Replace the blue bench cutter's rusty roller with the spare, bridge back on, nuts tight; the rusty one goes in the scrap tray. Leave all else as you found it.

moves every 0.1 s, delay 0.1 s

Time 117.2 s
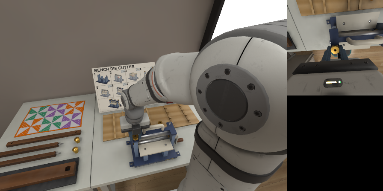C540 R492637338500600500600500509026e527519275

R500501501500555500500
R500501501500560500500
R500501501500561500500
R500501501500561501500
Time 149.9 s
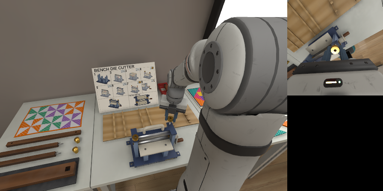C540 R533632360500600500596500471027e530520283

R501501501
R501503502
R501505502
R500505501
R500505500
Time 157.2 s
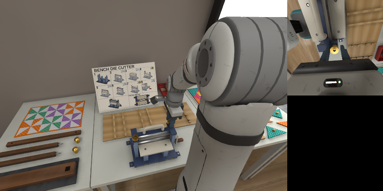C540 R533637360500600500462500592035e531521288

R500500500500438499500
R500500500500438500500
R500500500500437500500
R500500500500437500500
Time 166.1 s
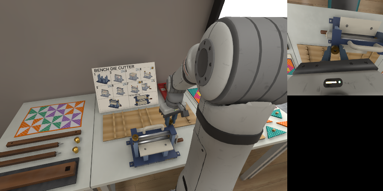C539 R533638359500600499401500483026e531521288

R500500503501563500500
R500500503501563500500
R500500503501563500500
R500500503501563500500
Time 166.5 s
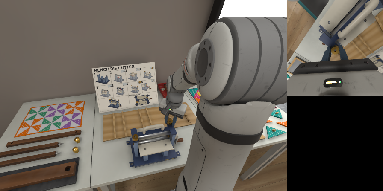C539 R533638359500600499425501566026e531521288

R501500503501563500500
R501500503501563499500
R501500502501563499500
R501500502501563500500
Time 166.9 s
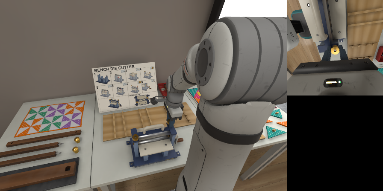C539 R533638360500600499494501600026e531521288

R501500502501563500500
R501500502501563500500
R501500502501562500500
R501500502501554500500
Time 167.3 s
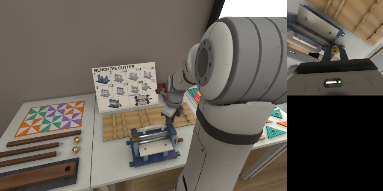C540 R533638360500600499581501559026e531521288

R500500501501540500510
R500500501501509499509
R500500501500479499500
R500500500500456500500
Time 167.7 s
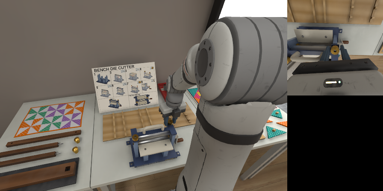C540 R533638360501600500590500543036e531521288

R501499500500444500500
R501499500500439500500
R500500500500437500500
R500500500500437500500
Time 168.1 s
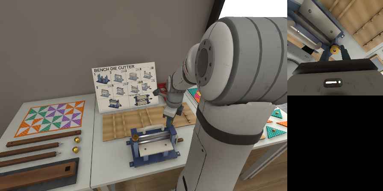C540 R533638360500600500528500596035e531521288

R500500500500438500500
R500500500500438499500
R500500500500438499500
R500500500500438500500
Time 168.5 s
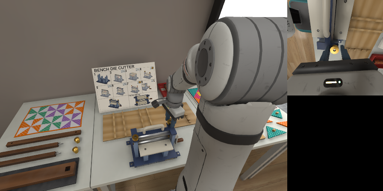C540 R533638360501600500442500581035e531521288

R500500500499438500500
R500500500499437499500
R500500500500437499500
R500499500500438500500
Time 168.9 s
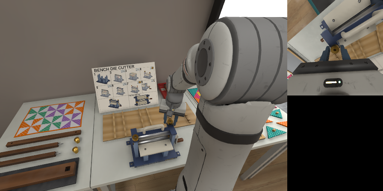C540 R533638360501600500401501516035e531521288

R500499500500438500500
R500500500500438500500
R500500499500438500500
R500500500500438499500
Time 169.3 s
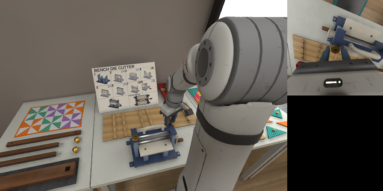C540 R533638360500600500426500433035e531521288

R500500500500437499500
R500500500500437499500
R500500500500438500500
R500500500500438500500
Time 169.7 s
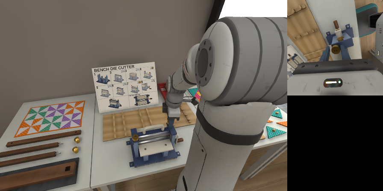C540 R533638360500600500507500400035e531521288

R500500500500439499465
R500499500500447499500
R500499500500459500500
R500499502500477500500
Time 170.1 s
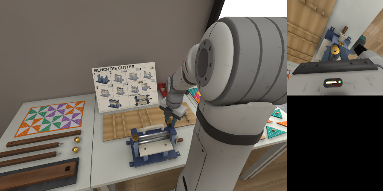C539 R533638360500600500577500436027e531521288

R500499502500491500500
hold
hold
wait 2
R500499502500516500500
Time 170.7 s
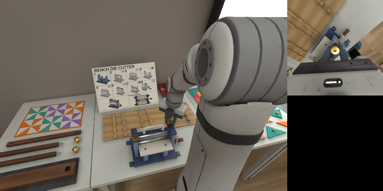C540 R533638360500600500585500448026e531521288

R500500502500533500500
R500500502500548500500
R500500502500558500500
R500500502501563500500
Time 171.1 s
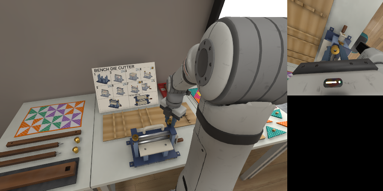C539 R533638360500600500559499419026e531521288

R500500502501564500500
R500500502501564500500
R500500502501563500500
R500500502501563500500
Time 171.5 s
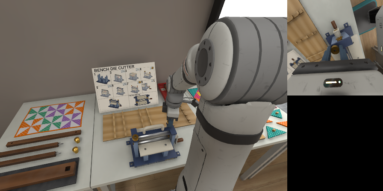C540 R533638359500600499463499407026e531521288

R500500502501564500500
R500500502501564500500
R500500502501564500500
R500500502501564500500
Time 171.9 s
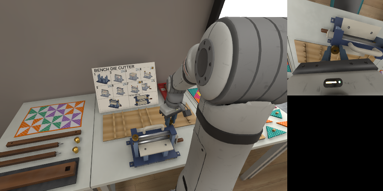C540 R533638359500600499404500471026e531521288

R500500502501564500500
R500500503501564500500
R500500502501564500500
R500500502501564500500
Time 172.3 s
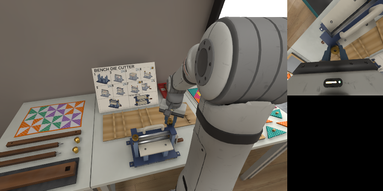C540 R533638359500600499412500548026e531521288

R500500502501563499500
R500500502501563499500
R500500502501564500500
R500500502501564500500
